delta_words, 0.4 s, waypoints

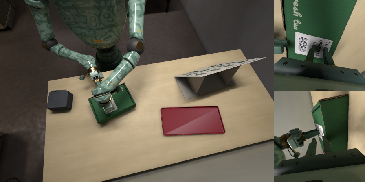R -202 749 308, 43 27 -86, -12 96 25, 22. L -150 761 214, 0 100 0, 46 -1 -89, 27. Base. Camera 853, 2 92 38, 100 -2 0

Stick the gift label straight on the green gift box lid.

R left 61 up 31 near 29 tipaway 8 tipleft 4 open 19 L left 7 up 1 away 15 tipaway 0 B500500500
